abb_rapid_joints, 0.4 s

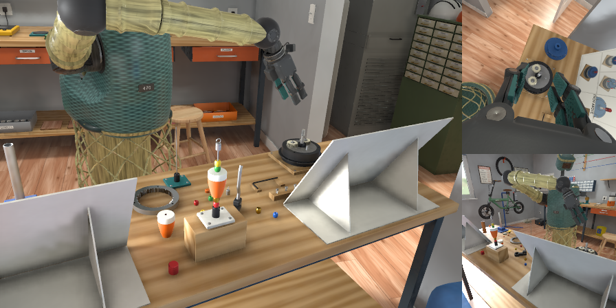R joints 114 12 79 100 112 47 -1, 646 302 247, 6 55 -83, 100 -10 1, 49. Torso joints 556. Camera 1502 -578 613, -72 54 -44, 58 81 5
MoveAbsJ [113.6,11.9,78.8,99.7,112.0,47.0,-0.9], vmax, fine, tool0;
g_MoveTo 49.0;
Set_torso [555.8];

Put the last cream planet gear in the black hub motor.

MoveAbsJ [122.0,22.2,71.1,113.3,103.7,42.4,21.0], vmax, fine, tool0;
